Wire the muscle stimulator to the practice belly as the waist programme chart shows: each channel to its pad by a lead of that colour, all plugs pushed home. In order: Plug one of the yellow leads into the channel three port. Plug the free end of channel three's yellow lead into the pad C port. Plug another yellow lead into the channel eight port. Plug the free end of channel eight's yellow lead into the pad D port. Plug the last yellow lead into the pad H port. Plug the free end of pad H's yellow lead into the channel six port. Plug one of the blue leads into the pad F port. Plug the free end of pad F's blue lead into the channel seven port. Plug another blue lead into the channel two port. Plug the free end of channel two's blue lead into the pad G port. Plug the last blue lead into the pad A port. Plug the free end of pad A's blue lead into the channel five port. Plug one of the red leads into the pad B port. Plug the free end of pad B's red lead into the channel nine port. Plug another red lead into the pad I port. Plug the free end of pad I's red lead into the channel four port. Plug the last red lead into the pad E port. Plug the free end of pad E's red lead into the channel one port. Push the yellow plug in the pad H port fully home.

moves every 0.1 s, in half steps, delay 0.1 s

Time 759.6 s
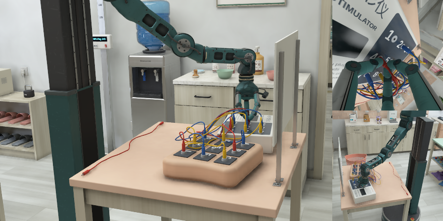C514 R575615658495576435492435425005t500480652i506503652m494503651e514544672

R497514493
R497508493
R497506493
hold
hold
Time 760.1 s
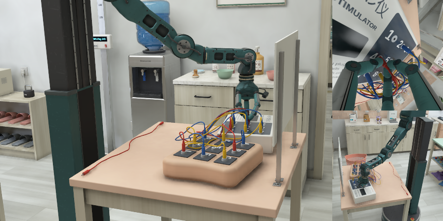C514 R575615658494576435493435424005t500480652i506503652m494503651e513545672

Ri482490487
Rt500512495i488493491m510494492
Rt500506498i501500497m499501498
Rt500502501i509505501m491505501
Rt500501501i511506501m490506502
Rt500501501i510506502m490506502
